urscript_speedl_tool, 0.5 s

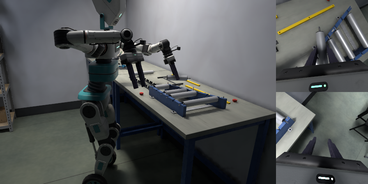R 12 306 1017, 28 91 -31, -63 -7 -77, 52. L 288 387 1481, 38 91 -18, 3 -21 -98, 37. Base. Camera 523, 0 32 95, 100 -1 0

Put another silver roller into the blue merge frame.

speedl(in_tool([0.000, 0.000, 0.000, 0.00, 0.00, 0.00]), a=5) # right
rq_move(151) # right
speedl(in_tool([-0.103, 0.047, 0.017, 0.13, 0.14, -0.50]), a=5) # left
rq_move(201) # left
set_base([0.000, 0.000, 0.000])
